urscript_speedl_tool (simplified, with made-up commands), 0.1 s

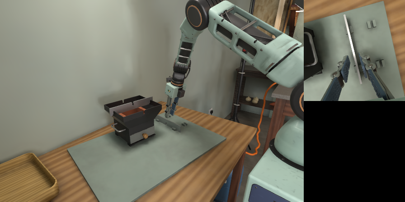R 94 427 923, -15 97 19, 77 -1 64, 28. Camera 528, -1 36 93, 100 2 0

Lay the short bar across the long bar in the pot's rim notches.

speedl(in_tool([-0.002, -0.001, 0.017, 0.00, 0.00, 0.00]), a=5)
rq_move(203)
